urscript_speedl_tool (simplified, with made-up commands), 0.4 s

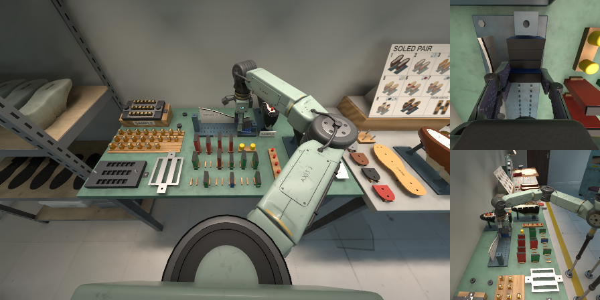R 70 485 571, 0 100 0, 1 0 -100, 49. Base. Head 1 50. Camera 544, 0 77 64, 100 0 0

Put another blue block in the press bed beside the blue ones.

speedl(in_tool([0.002, 0.001, 0.027, 0.00, 0.00, 0.00]), a=5)
rq_move(158)
set_base([0.000, 0.000, 0.000])
set_head([0.00, 0.00])
